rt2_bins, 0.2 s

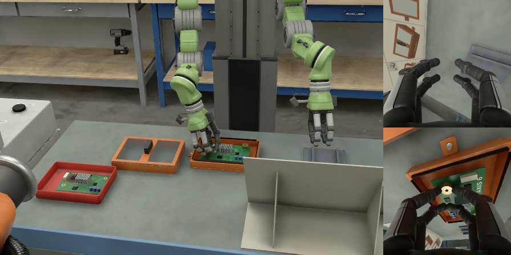R 501 -47 46, 9 33 -94, -96 26 0, 16, tips 18 -16 146, 18 16 146, -18 5 142, -18 -8 143. L 549 302 140, 37 8 -93, -91 -18 -37, 27, tips 18 21 146, 18 -21 147, -18 -21 147, -18 21 146. Base. Camera 1821 212 917, -84 -20 -50, -21 98 -5

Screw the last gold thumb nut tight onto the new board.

0 132 126 129 127 129 49 253 128 129 127 128 125 126 128 125 127 128 131 127 128 128 128 128 128 128 201 128 128 128 128 128 128 128 128 128 128 128 128 128 128 128
